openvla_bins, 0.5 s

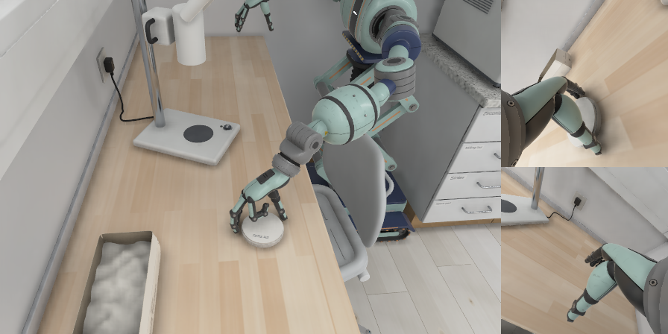R 16 -502 1293, -2 75 66, -100 5 -9, 96, tips 15 -12 123, 21 106 124, 4 106 125, -13 107 122. L 23 126 840, 6 91 40, 96 -17 24, 96, tips 15 12 123, 24 -106 124, 6 -107 125, -10 -40 66. Camera 1511, 2 -75 -66

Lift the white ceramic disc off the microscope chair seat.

128 128 129 128 128 128 255 128 128 128 128 128 128 128 128 128 128 128 128 128 129 129 128 128 128 255 128 128 128 128 128 128 128 128 128 128 128 128
